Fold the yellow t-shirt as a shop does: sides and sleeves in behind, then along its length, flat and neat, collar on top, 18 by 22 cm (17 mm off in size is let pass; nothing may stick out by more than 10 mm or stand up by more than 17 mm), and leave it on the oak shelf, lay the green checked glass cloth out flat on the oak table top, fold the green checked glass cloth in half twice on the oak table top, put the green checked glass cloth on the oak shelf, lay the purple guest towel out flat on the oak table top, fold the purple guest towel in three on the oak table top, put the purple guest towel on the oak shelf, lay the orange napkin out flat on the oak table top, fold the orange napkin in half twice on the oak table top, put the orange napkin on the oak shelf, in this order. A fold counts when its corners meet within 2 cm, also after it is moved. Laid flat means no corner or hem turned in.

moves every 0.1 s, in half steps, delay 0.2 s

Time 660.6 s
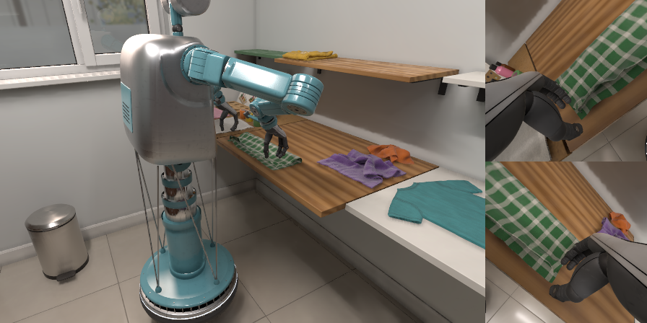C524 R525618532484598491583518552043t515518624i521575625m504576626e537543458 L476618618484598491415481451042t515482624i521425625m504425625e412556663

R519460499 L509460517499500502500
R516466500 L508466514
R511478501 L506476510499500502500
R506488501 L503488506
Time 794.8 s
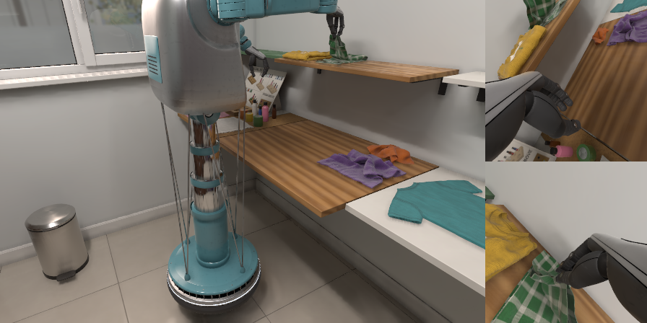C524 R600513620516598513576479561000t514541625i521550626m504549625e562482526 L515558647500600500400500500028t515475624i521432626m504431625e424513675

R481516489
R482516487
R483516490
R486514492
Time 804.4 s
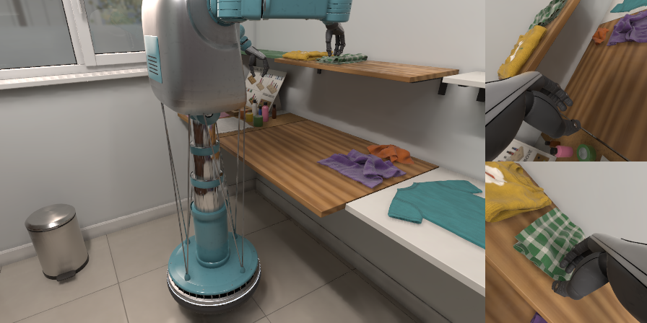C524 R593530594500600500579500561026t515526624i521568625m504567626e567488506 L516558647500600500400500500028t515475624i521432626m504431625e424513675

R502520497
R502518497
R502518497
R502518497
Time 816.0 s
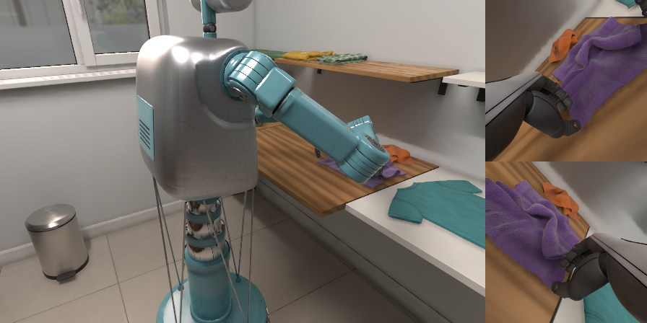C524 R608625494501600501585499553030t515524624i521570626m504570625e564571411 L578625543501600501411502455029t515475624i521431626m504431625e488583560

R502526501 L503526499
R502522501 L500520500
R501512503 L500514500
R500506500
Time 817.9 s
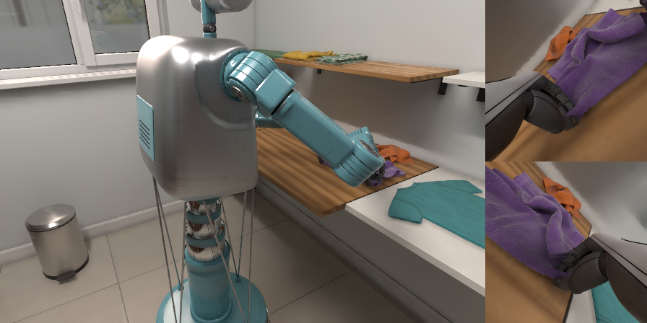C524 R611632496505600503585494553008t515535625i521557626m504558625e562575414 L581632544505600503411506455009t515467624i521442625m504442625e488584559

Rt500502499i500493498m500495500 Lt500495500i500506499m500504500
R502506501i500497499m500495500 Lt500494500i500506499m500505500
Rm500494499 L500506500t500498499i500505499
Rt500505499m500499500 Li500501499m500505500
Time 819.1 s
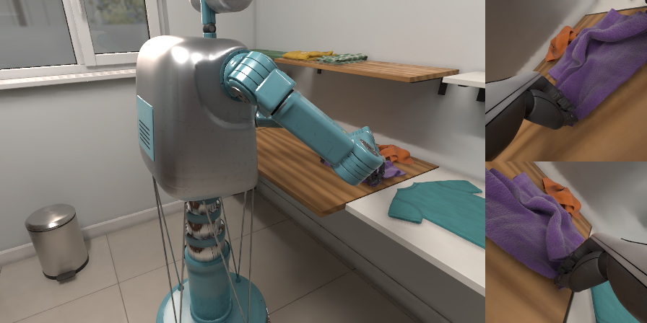C524 R612632497505600503585495553000t516536625i521550626m504550625e562575415 L582632545505600502411506455000t516463625i522449626m505450625e489583559

hold
R501502498 L500504500
R499498497 L500500500
R499490497 L500490500
R500480500 L500480500
R500468500 L502470501
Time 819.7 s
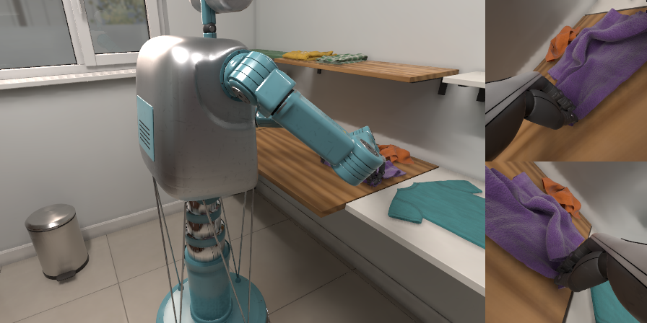C524 R612632497505600503585495553000t516537625i522550626m504549624e562574415 L582632545505600502411505455000t516463625i522449626m505450625e489583559

R498464499 L502466501
R500468500 L500468500
R501476498e510486494 L500474500
R498484499e507488495 L499482502
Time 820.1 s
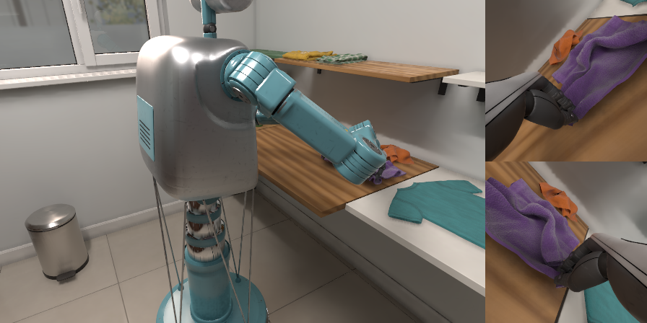C524 R612626496505600503585495553000t516537625i522550626m504549624e563573414 L582626545505600502411505455000t516463625i522449626m506450625e489582560

R500490500 L499490502
L500496500
L500500500
R500500500
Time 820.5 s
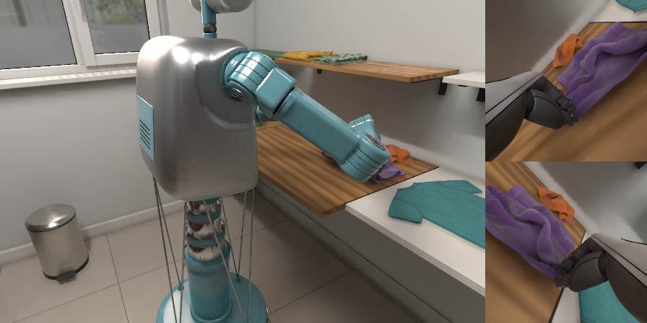C524 R612622496504600503585495553000t516537625i522550626m504549624e565571413 L582622545505600502411505455000t516463625i522449626m506450625e490581561

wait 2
R497494501 L499494502
R497486501 L497486501
R495468501 L496468502
R492452502500502500500 L493452505500498500500
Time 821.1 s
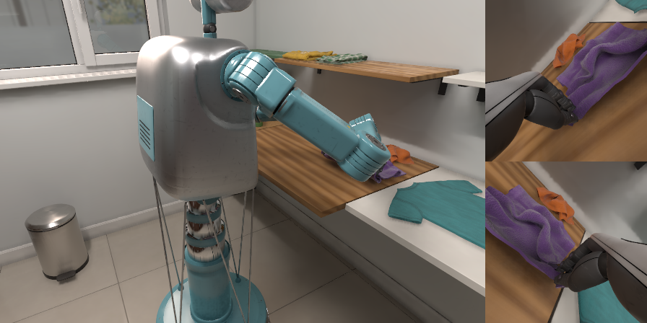C524 R612622496504600503585495553000t516537625i522550626m504549624e565570413 L582622545505600502411505455000t516463625i522449626m506450625e490581561

R490440506 L490440506
R487434506 L490434506
R487430506 L490430506e510478519
R488428505500502500500 L489428507500498500500e511474520
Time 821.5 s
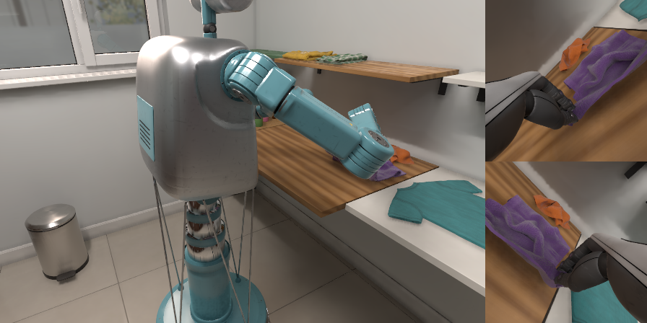C524 R610612497505600503585495552000t516537625i522550626m504549624e566568412 L580612546505600502411505454000t516463625i522449626m506450625e490580563

R485430505 L486430508
R484430507 L486430508
R481432510 L484432507500498500500e511472520
R479432509 L482432508e511460534
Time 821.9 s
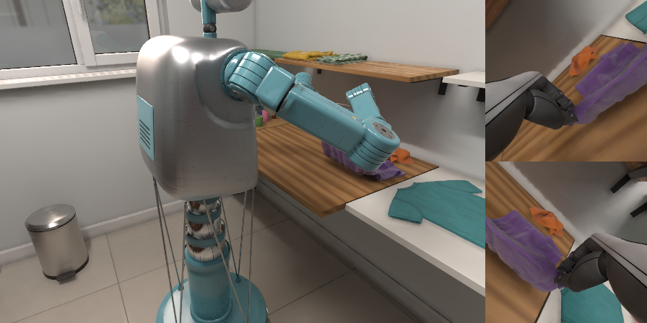C524 R607597498505600503586494551000t516537625i522550626m504549624e569563413 L578597547505600503412506454000t516463625i522449626m506450625e492575567

R479432509500502500500 L478432510e508448542
R478432510501502498500 L478432510501498498500e507450536
R476432509 L478432510
R476432509 L478434510
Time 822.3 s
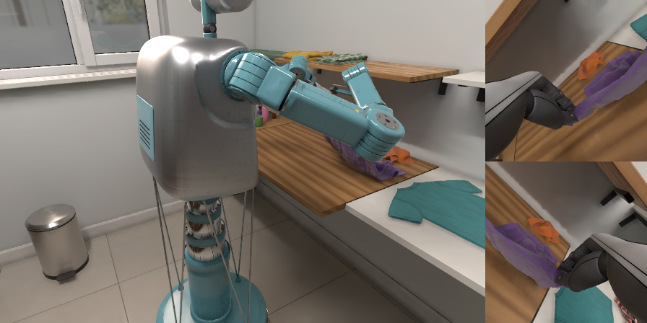C524 R603582500505600503586494551000t516537625i522550626m504549624e572558416 L574582549506600503412506453000t516463625i522449626m506450625e494567574

R478432510501500498500e516466525 L478432510500498500500
R477434512 L478432510
R476434509 L478432510501498498500e508450523
R476432509501502498500 L478432510e502434533
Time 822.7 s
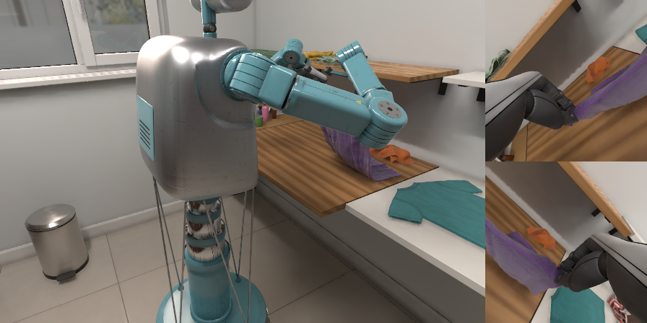C524 R598568502506600504586493550000t516537625i522550626m504549624e575553421 L569568551507600503413507452000t516463625i522449626m506450625e496560578

R478432510e513448521 L478432510503498499500e496426535
R479430509501500498500e513430510 L479432509501500498500e494424531
R480430507502500497500e511424504 L482432508502500497500e490424529
R483432506503500495500e508424502 L482432508503500495500e488424525
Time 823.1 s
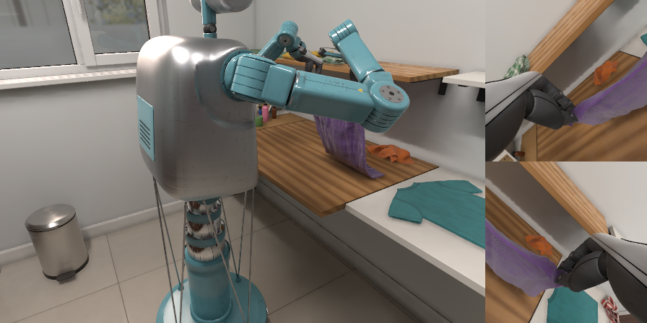C524 R593553504508600504586491550000t516537625i522550626m504549624e578544427 L564553554508600504414509451000t516463625i522449626m506450625e496547583

R483432506503500495500e503422499 L483430506503500495500e485424522
R483430506503500495500e498420499 L483430506503500495500e483424518
R482428508505500496500e494422499 L482430508503500495500e477422517
R482430508505500496500e489424499 L482430508502500497500e474422513
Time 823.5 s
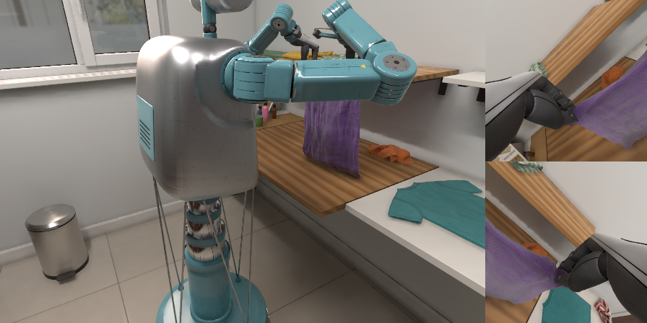C524 R589538506511599506586487550000t516537625i522550626m504549624e579527428 L560538555511599507414513451000t516462625i522449626m506450625e494531589

R483430506503500495500e485424498 L483430506500500496500e473424507
R483432506503500495500e484434504 L483432506501500494500e470430508
R483438506e484444504 L484436507503500495500e468434503
R485448505502500497500e483450502 L486446508502500497500e472446500
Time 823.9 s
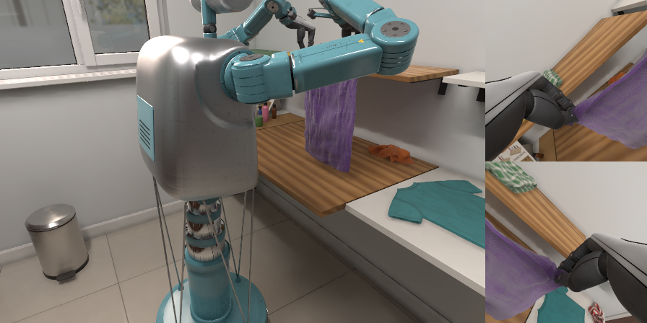C524 R585523507515599508586483549000t516537625i522550626m504549624e577511428 L557523557515599508414517451000t516462625i522449626m506450625e489514592

R491462504502500497500e488466500 L491462504502500497500e480464498
R495478501 L495478501e488476498
Le493490500
hold
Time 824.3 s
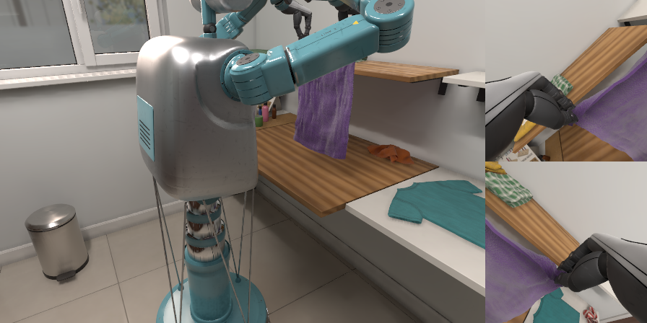C524 R582512509518598510585480549000t516537625i522550626m504549624e574500428 L554512558518598510415520451000t516462625i522449626m506450625e483503592

hold
R500500500
hold
L500500500
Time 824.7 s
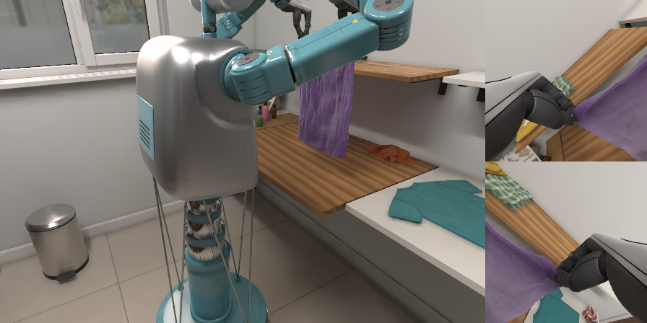C524 R582511509518598510585480549000t516537625i522550626m504549624e574500429 L554511558518598510415521451000t516462625i522449626m506450625e482502592

hold
hold
hold
hold
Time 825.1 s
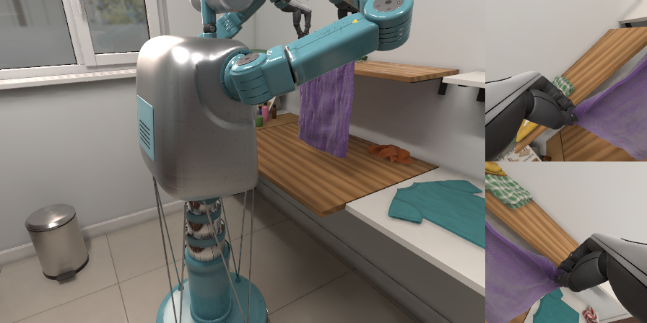C524 R582511509518598510585480549000t516537625i522550626m504549624e574500429 L554511558518598510415521451000t516462625i522449626m506450625e482502592

hold
hold
hold
hold
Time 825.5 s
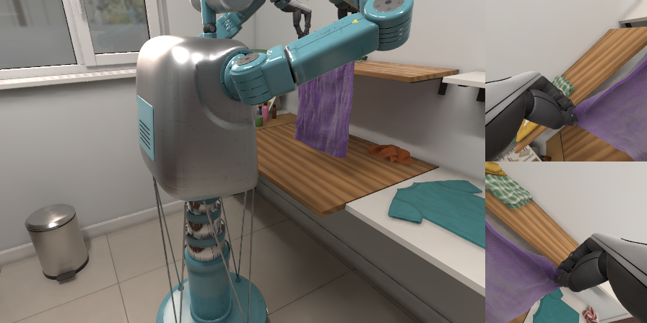C524 R582511509518598510585480549000t516537625i522550626m504549624e574500429 L554511558518598510415521451000t516462625i522449626m506450625e482502592

hold
hold
hold
hold
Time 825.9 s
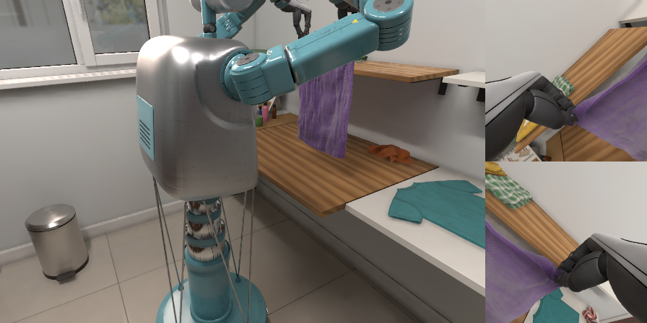C524 R582511509518598510585480549000t516537625i522550626m504549624e574500429 L554511558518598510415521451000t516462625i522449626m506450625e482502592

hold
hold
hold
hold
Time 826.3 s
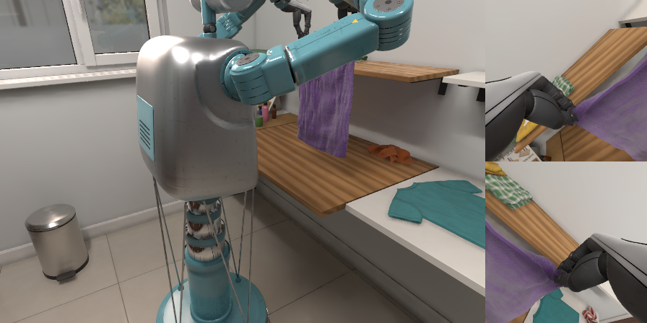C524 R582511509518598510585480549000t516537625i522550626m504549624e574500429 L554511558518598510415521451000t516462625i522449626m506450625e482502592

hold
hold
B497503500
B490510500
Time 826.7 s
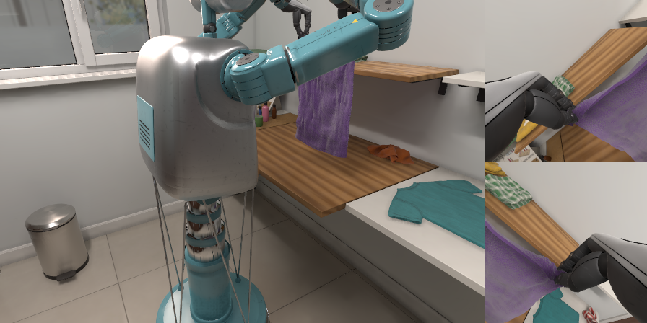C524 R582511509518598510585480549000t516537625i522550626m504549624e574500429 L554511558518598510415521451000t516462625i522449626m506450625e482502592

B480519500
B470527500
B462534500
B458538500
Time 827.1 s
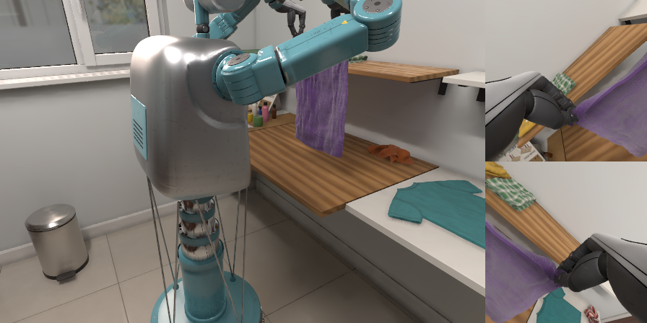C524 R575511511517598510585480549000t516537625i522550626m504549624e568500430 L546511560518598510415520451000t516462625i522449626m506450625e476502594

B456540500
B457539500
B460537499
B465532499
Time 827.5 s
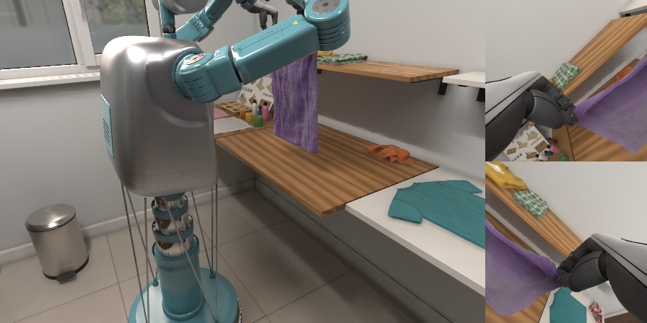C524 R549511516518598510585480549000t516537625i522550626m504549624e544500435 L521511566518598510415521451000t516462625i522449626m506450625e452502599

B473525500
B482516500
B492507500
hold
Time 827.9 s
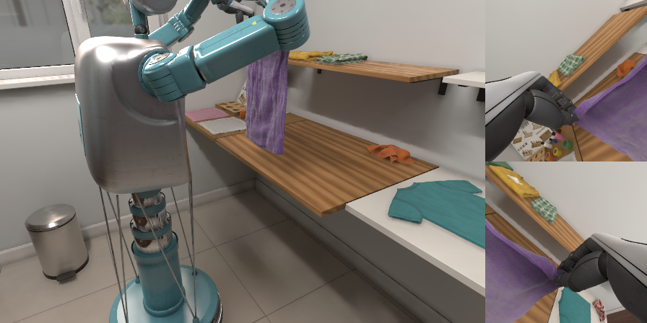C524 R530511520518598510585480549000t516537625i522550626m504549624e523500440 L501511570519598510415521451000t516462625i522449626m506450625e432502603

hold
hold
hold
hold
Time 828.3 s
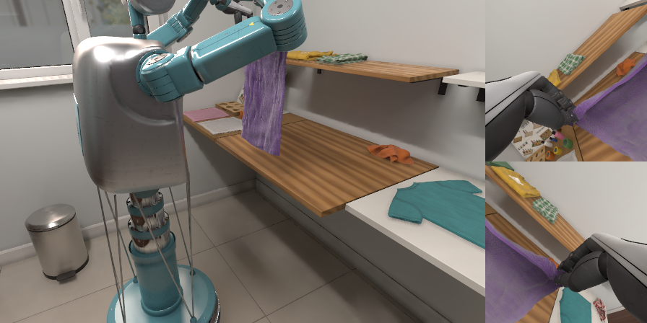C524 R530511520517598510585480548000t516537625i522550626m504549624e521500440 L501511570518598510415521452000t516462625i522449626m506450625e429502604

hold
hold
hold
hold
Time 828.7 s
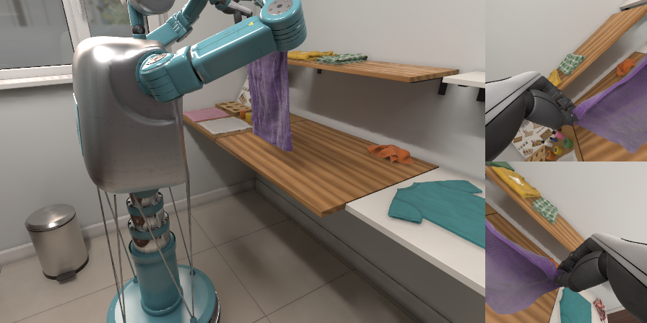C524 R529511520518598510585480549000t516537625i522550626m504549624e521500440 L501511570518598510415521451000t516462625i522449626m506450625e429502604

hold
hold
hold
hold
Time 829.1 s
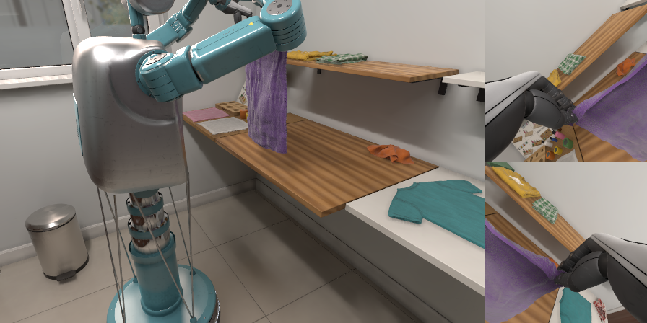C524 R529511520518598510585480549000t516537625i522550626m504549624e521500440 L501511570518598510415521452000t516462625i522449626m506450625e429502604

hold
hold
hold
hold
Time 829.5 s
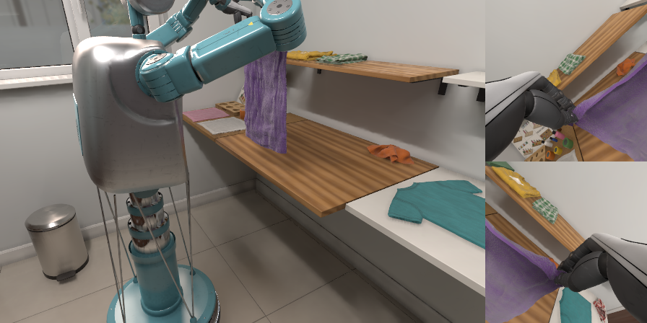C524 R529511520518598510585480549000t516537625i522550626m504549624e521500440 L501511570518598510415521451000t516462625i522449626m506450625e429502604

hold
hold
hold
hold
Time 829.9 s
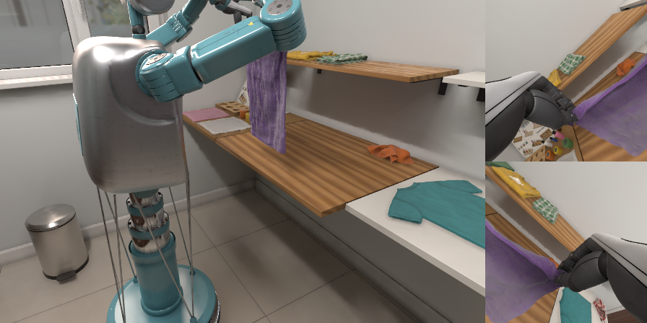C524 R529511520518598510585480549000t516537625i522550626m504549624e521500440 L501511570518598510415521451000t516462625i522449626m506450625e429502604

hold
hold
R497504498499500502500 L497504498499500502500
R490508494 L490510494498500503500e489492503
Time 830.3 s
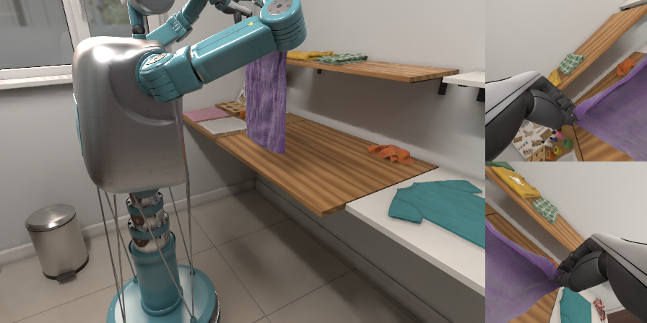C524 R529511520518598510585480549000t516537625i522550626m504549624e521500440 L501511570518598510415521451000t516462625i522449626m506450625e429502604

R479518488497500505500e497496489 L478518490497500505500e483486506
R466528483494500510500e496488484 L467526486495500509500e475484507
R457536478493500512500e495488481 L456536480493500512500e471480506
R456544477492500514500e494488478 L454542476492500514500e471482506
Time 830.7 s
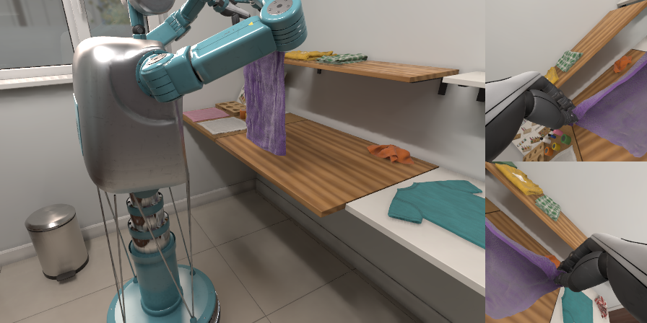C524 R526514519515599508586483549000t516537625i522550626m504549624e521500439 L497514568515598509414517451000t516462625i522449626m506450625e427500604

R457548478492500514500e497496485 L457546478492500514500e480494507
R463550481492500514500e503508490 L464552482492500514500e491508508
R476558489493500512500 L476558489493500512500
R488564493494500510500 L487564495493500512500
